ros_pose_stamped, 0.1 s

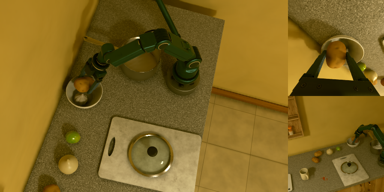R 399 -145 82, 40 -9 -91, -3 99 -11, 63. Camera 653 499 1422, -29 -33 -90, -86 51 10
pose: {position: {x: 0.3990, y: -0.1455, z: 0.0825}, orientation: {x: -0.027, y: 0.978, z: -0.050, w: 0.202}}
gripper: {position: 0.0629}

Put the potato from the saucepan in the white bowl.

pose: {position: {x: 0.3990, y: -0.1455, z: 0.0695}, orientation: {x: -0.027, y: 0.978, z: -0.050, w: 0.202}}
gripper: {position: 0.0601}
